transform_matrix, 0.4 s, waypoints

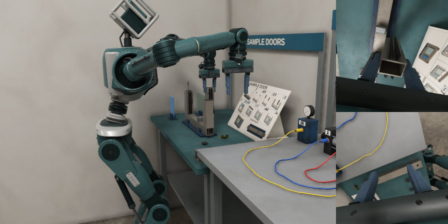R 460 -400 332, 0 0 -100, -100 0 0, 59. L 468 181 243, 0 0 -100, 99 17 0, 44. Base. Camera 101 -1625 546, 7 97 -22, 100 -8 -4
right matrix: -0.005 -1.000 -0.003 0.460 -1.000 0.005 -0.001 -0.400 0.001 0.003 -1.000 0.332; gripper: 0.059
left matrix: -0.166 0.986 0.000 0.468 0.986 0.166 -0.001 0.181 -0.001 0.000 -1.000 0.243; gripper: 0.044
base: 0.000 0.000 0.000

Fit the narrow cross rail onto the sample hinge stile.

right matrix: -0.005 -1.000 -0.003 0.459 -1.000 0.005 -0.001 -0.401 0.001 0.003 -1.000 0.332
left matrix: -0.166 0.986 0.000 0.436 0.986 0.166 0.000 0.193 0.000 0.000 -1.000 0.240; gripper: 0.034
